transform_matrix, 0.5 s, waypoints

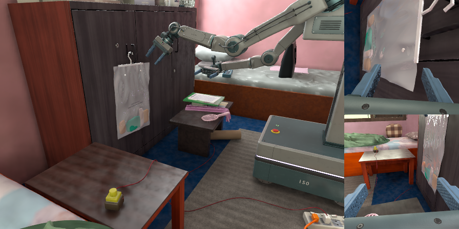R 698 -70 158, 16 98 -10, 99 -16 5, 110. L 887 257 299, 53 40 -75, 84 -9 54, 64. Camera 110 1408 533, 45 -80 -39, -87 -49 -1
right matrix: -0.037 0.986 0.163 0.698 0.110 -0.159 0.981 -0.070 0.993 0.054 -0.102 0.158; gripper: 0.110
left matrix: -0.144 0.836 0.530 0.887 0.913 -0.094 0.397 0.257 0.381 0.541 -0.749 0.299; gripper: 0.064

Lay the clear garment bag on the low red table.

right matrix: -0.038 0.986 0.163 0.698 0.110 -0.158 0.981 -0.070 0.993 0.056 -0.103 0.158
left matrix: -0.086 0.885 0.458 0.903 0.948 -0.068 0.310 0.251 0.305 0.461 -0.833 0.302
